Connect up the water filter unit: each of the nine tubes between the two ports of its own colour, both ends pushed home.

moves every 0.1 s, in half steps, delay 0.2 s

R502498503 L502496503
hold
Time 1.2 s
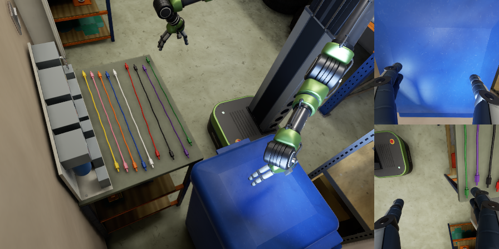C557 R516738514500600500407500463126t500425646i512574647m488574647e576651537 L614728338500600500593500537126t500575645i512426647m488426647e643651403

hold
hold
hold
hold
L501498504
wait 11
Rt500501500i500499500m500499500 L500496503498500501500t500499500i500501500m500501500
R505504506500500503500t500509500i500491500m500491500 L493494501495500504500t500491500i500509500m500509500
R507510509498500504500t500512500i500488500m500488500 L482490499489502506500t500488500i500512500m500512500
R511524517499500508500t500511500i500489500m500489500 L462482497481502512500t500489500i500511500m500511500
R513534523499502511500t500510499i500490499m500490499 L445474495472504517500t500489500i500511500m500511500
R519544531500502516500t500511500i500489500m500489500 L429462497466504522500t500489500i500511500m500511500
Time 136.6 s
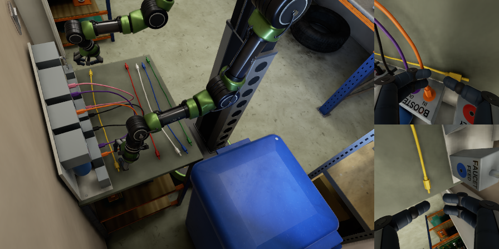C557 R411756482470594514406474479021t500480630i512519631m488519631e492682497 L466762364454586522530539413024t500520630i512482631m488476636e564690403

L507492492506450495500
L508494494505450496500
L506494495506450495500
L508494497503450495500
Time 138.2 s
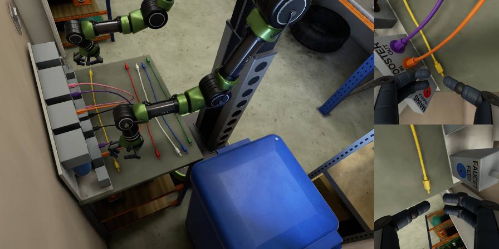C557 R411756482470594514406474479021t500480630i512519631m488519631e492682496 L470758359463591481593536493022t500520630i512482631m488480631e554687401

L505494493505450496500
L505494493503450495500
L506494495505450493500
L505494493505450493500
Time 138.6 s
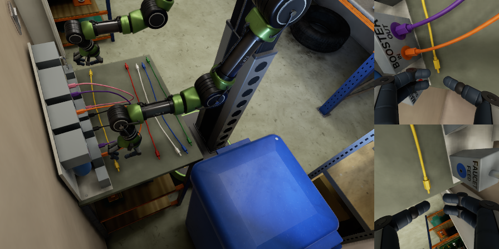C557 R411756482470594514406474479021t500480630i512519631m488519631e492682496 L470757358471592474592534520022t500520630i512482631m488480631e550686399

L507494492506450495500
L505494493505454496500
L506494495505460496500
L505496496503468498500
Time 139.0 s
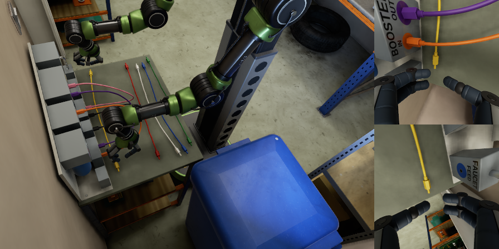C557 R411756482470594514406474479021t500480630i512519631m488519631e492682496 L471756357482594470584530545022t500520630i512482631m488480631e546684397

hold
hold
L503498500500496500500
hold
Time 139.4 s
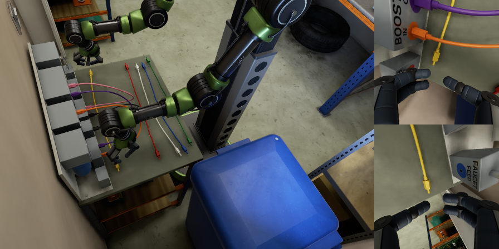C557 R411756482470594514406474479021t500480630i512519631m488519631e492682496 L472756356489594469576528559022t500520630i512482631m488480631e544683395

hold
hold
L501498502498506501500
L500496503500516503500
L498498504500528503500
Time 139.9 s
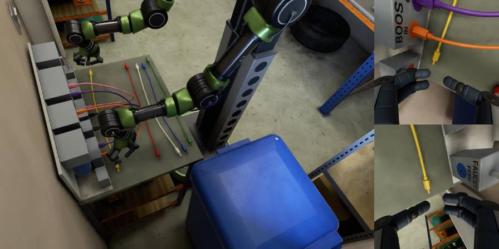C557 R411756482470594514406474479021t500480630i512519631m488519631e492682496 L472756356489594469575528560022t500520630i512482631m488480631e544683395

L497500505501538504500
L494500505498546504500
L494502505498550504500
L494502505498552504500
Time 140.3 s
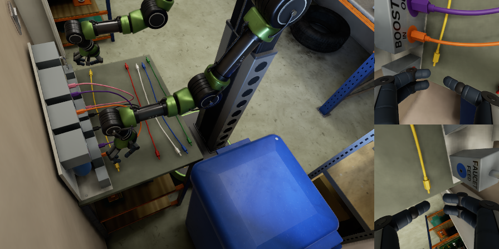C557 R411756482470594514406474479021t500480630i512519631m488519631e492682496 L471756357483594471583530548022t500520630i512482631m488480631e546684397

L494502505500554503500
L494502505500554503500
L494502505500552503500
L494502505501552504500
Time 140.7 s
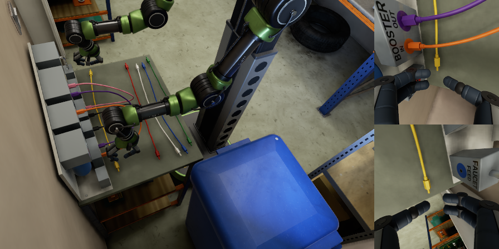C557 R411756482470594514406474479021t500480630i512519631m488519631e492682496 L469756358474594477592532522022t500520630i512482631m488480631e548685398

L494502505499552506500
L494502505499552506500
L494502505498552504500
L492502503498552504500
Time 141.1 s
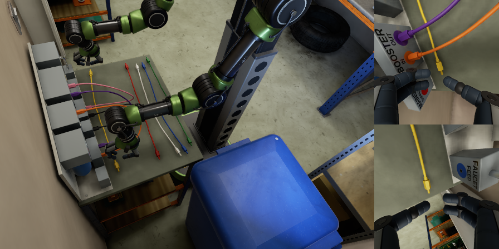C557 R411756482470594514406474479021t500480630i512519631m488519631e492682496 L468757359466593486594534495022t500520630i512482631m488480631e550686399

L492502503498552504500
L492502503499552506500
L492502503499552506500
L492502503499552506500
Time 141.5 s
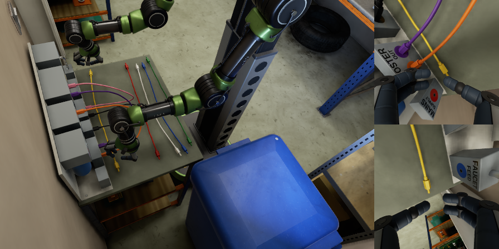C557 R411756482470594514406474479021t500480630i512519631m488519631e492682496 L466757359461592496588536468022t500520630i512482631m488480631e552686399

L491502505498552504500
L491500505498552504500
L491500505498552504500
L492500503499552506500
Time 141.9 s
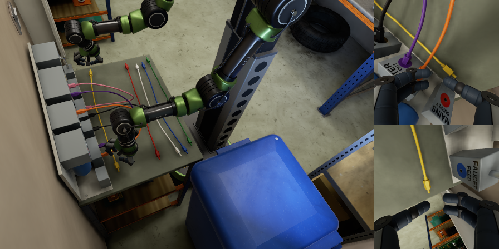C557 R411756482470594514406474479021t500480630i512519631m488519631e492682496 L464758360459591507574538444022t500520630i512482631m488480631e553687399

L492502503501552504500
L492502503501552504500
L491500505499550506500
L492500503498544504500
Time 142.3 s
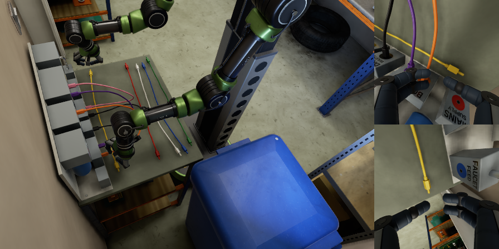C557 R411756482470594514406474479021t500480630i512519631m488519631e492682496 L463758361461590519554539426022t500520630i512482631m488480631e553686398

L495500504498534504500
L497500502500522503500
hold
hold
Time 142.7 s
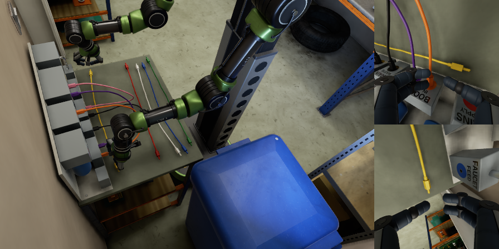C557 R411756482470594514406474479021t500480630i512519631m488519631e492682496 L462759362465590527535540415022t500520630i512482631m488480631e553686397

hold
hold
L495518497
L485540494500502500500
L480558490
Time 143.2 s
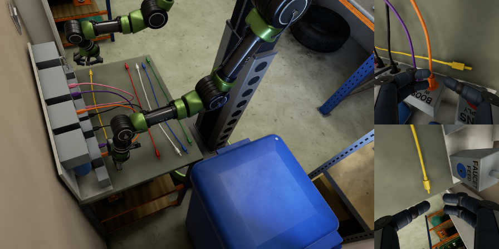C557 R411756482470594514406474479021t500480630i512519631m488519631e492682496 L461759362465589529532540414022t500520630i512482631m488480631e552686397

L480564490500504500500
L495554497m500500501
L509548505
L522544515m500497507
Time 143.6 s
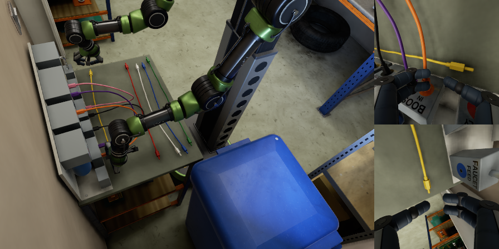C557 R411756482470594514406473479021t500480630i512519631m488519631e492682496 L458765360465589530530541414022t500520630i512479631m488484626e547684394

L533542522i500504500m500496508
L543538529i500505500m500495509
L552532533i500506500m500493510
L543508532i500505500m500492510
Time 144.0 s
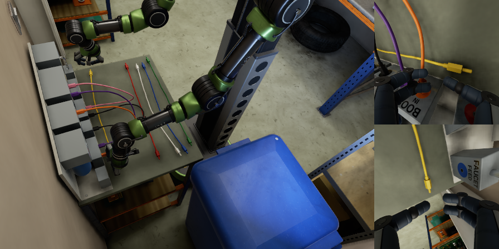C557 R411756482470594514406473479021t500480630i512519631m488519631e491682496 L460767360463588531529542414022t500520630i512478630m488485626e550685395

L530478525m500491509
L522456518496492495500i500501500
L512444509498480497500i500498500m500491504
L507454502498466497500m500492502
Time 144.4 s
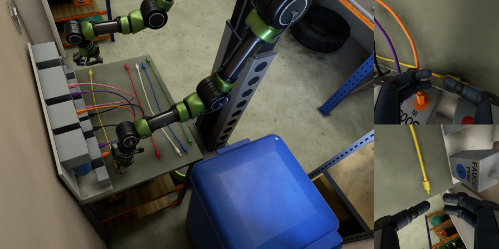C557 R411756482470594514406474479021t500480630i512519631m488519631e492682496 L466767363465589530530541414020t500520630i512484630m488483633e556687399

L505470496499458496500m500496500
L506486495501452494500m500503496
L508492494501450494500m500505495
L508494494501448494500
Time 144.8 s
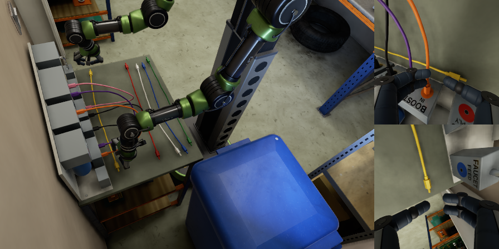C557 R411756482470594514406474479021t500480630i512519631m488519631e492682497 L467760364462590523546539420025t500520630i512482630m488475636e557688400

L509494495499448496500
L509494495499448496500m500501499
L509494495499448496500
L508494494502448496500
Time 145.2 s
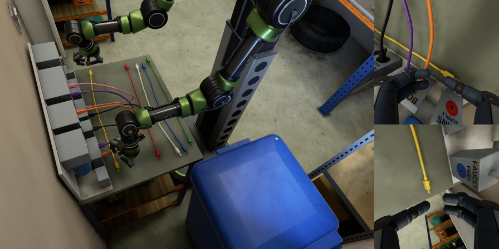C557 R411756482470594514406474479021t500480630i512519631m488519631e492682497 L468760362460591512568538437022t500520630i512481630m488480631e557688400

L506494495502448496500
L505494493502448496500
L506494495501448494500
L506494495501448494500
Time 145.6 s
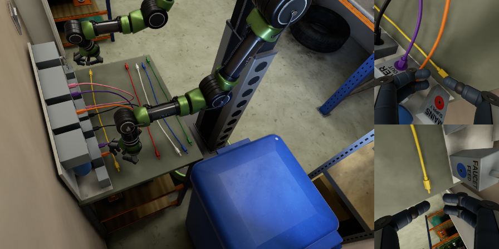C557 R411756482470594514406474479021t500480630i512519631m488519631e492682496 L469759361460592500584537459022t500520630i512481630m488480631e555687400

L508494497501448494500
L506494495500448497500
L506494495499448496500
L507494492499450496500
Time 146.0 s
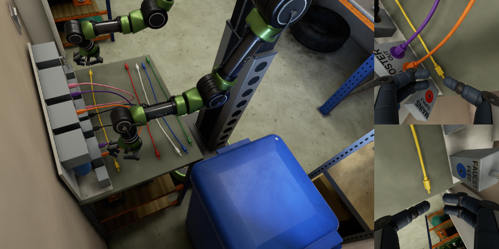C557 R411756482470594514406474479021t500480630i512519631m488519631e492682496 L469758360464593490593534485022t500520630i512481630m488480631e552686399

L505494493501450494500
L506494495502448496500
L506494495502448496500
L508494494502448496500
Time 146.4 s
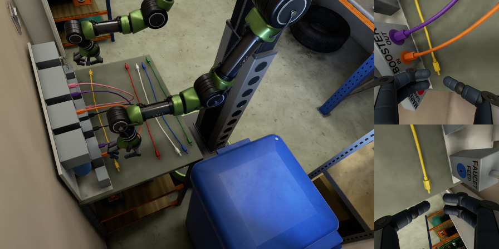C557 R411756482470594514406474479021t500480630i512519631m488519631e492682496 L470757359471594480594532512022t500520630i512481630m488480631e549685398

L507494492500448497500
L505494493499450496500
L505494493499452496500
L505494496502458496500
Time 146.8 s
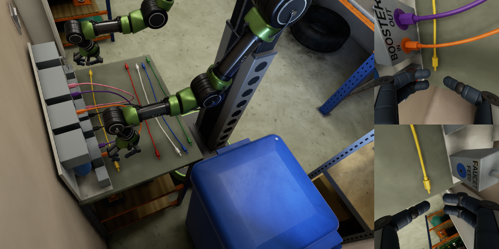C557 R411756482470594514406474479021t500480630i512519631m488519631e492682496 L471757357480594473587530539022t500520630i512481630m488480631e546684397

L505496496500466497500
L503496498502478499500
hold
hold
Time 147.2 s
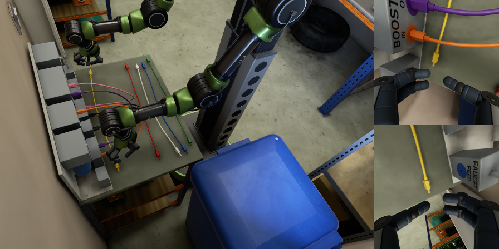C557 R411756482470594514406474479021t500480630i512519631m488519631e492682496 L472756357488594469577528557022t500520630i512481630m488480631e544683395

hold
hold
L500498500500508503500t500499500
L500498500501516504500t500492496i500505498m500505498
L500500500501528507500t500496500i500503500m500503500
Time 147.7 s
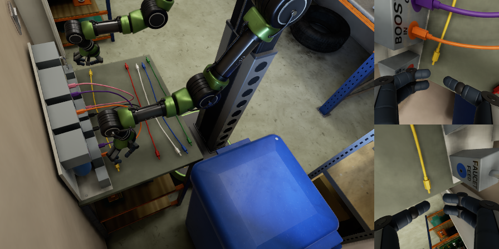C557 R411756482470594514406474479021t500480630i512519631m488519631e492682497 L472756356489595470575528560022t500520630i512481630m488480631e544683395

L499500498502538509500t500493496i500505498m500505498
L496500498503546510500t500486491i500511495m500512495
L496500498503548510500t500498500i500501500m500502500
L494500499501550512500t500494497i500506498m500506498
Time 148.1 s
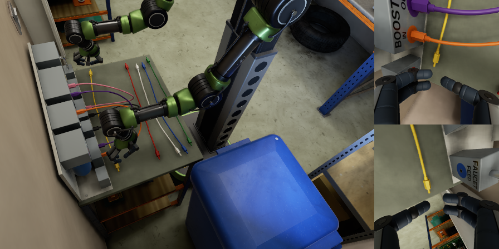C557 R411756482470594514406474479021t500480630i512519631m488519631e492682496 L471756356481594472582530548011t500513627i512486629m488485629e546684396

L496500498501550512500t500509507i500495504m500496504
L493500498501550512500
L496500498503550513500
L496500498503550513500t500503501
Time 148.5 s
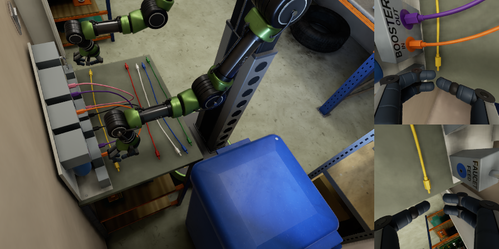C557 R411756482470594514406474479021t500480630i512519631m488519631e492682496 L470756356469593481590535524005t500511627i512489629m488489629e550685397

L496498498503550513500m500499500
L496500498501550512500
L494500499501550512500
L493500498501550512500
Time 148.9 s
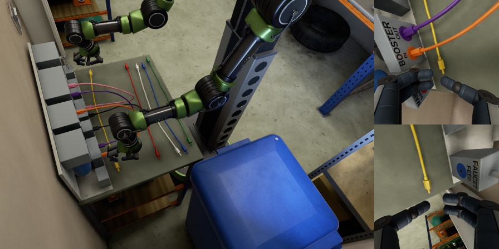C557 R411756482470594514406474479021t500480630i512519631m488519631e492682496 L468756356459591492591541500013t500515629i512486631m488486631e553686397

L492500496503550510500
L492500496503550510500
L493500498503550513500
L493500498503550513500
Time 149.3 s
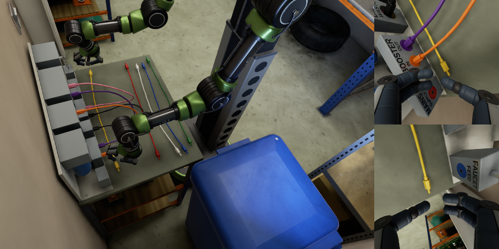C557 R411756482470594514406474479021t500480630i512519631m488519631e492682496 L467757356453588506585547475013t500516629i512486631m488486631e554686396

L495500497503550513500
L495500497501550512500
L492500496501550512500
L492500499501550512500
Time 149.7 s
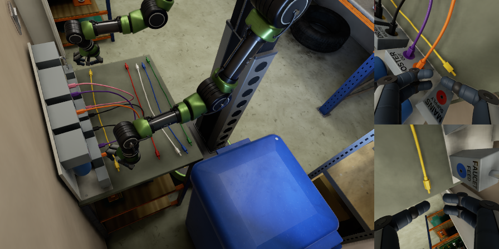C557 R411756482470594514406474479021t500480630i512519631m488519631e492682496 L465757356451585521572553454013t500516629i512486631m488486631e554686395

L492500496501550512500
L493500498503550513500
L490504497504548512500
L485532497503542510500
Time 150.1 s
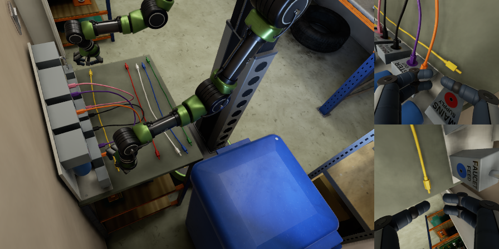C557 R411756482470594514406474479021t500480630i512519631m488519631e492682496 L464757356454581535553557437013t500516629i512486631m488486631e552685392

L476558496501530507500
L479572496501518504500
L487568500
L505548506
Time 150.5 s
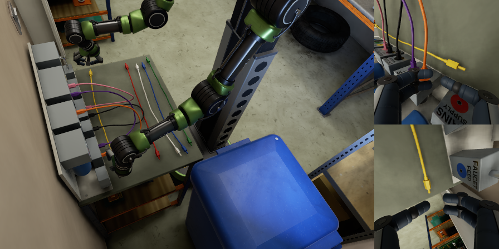C557 R411756482470594514406474479021t500480630i512519631m488519631e492682496 L461763355459578547535561429013t500516629i512486631m488486631e545682387

L520528512
L532512518
L537504522
L539500523
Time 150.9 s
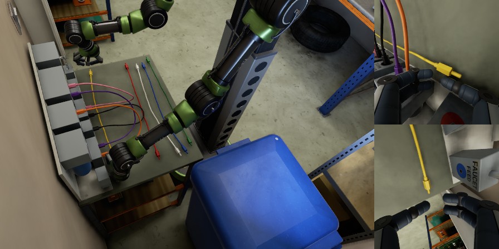C557 R411756482470594514406474479021t500480630i512519631m488519631e492682497 L461771356459578548533561428013t500515629i512486631m488486631e545681387

L537496522
L532478515
L522458505
L514438499499494498500
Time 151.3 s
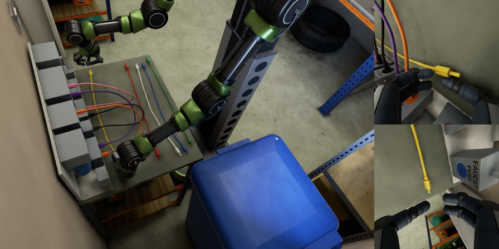C557 R411756482470594514406474479021t500480630i512519631m488519631e492682497 L467771359459578547533561428013t500515629i512486631m488486631e552685391

L509432495499484496500
L506446495498472494500
L506468498498462491500
L504486499497454490500
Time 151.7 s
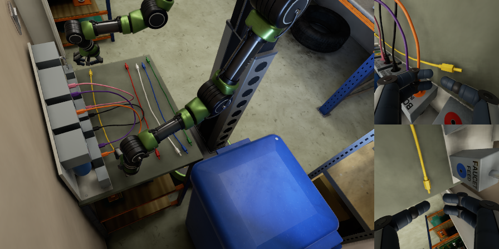C557 R411756482470594514406474479021t500480630i512519631m488519631e492682496 L469762359458579545537560429013t500515629i512486631m488486631e556687394

L506494501499450488500
L506494501499450488500
L506494501499450488500
L506494501497450490500
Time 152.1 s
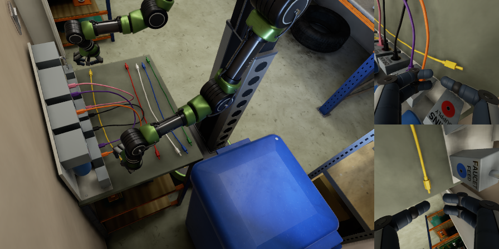C557 R411756482470594514406474479021t500480630i512519631m488519631e492682496 L470759359453582533557557440013t500515629i512486631m488486631e558688397

L506496501497452490500
L504496502497466492500
L503496500499480496500
L503498500
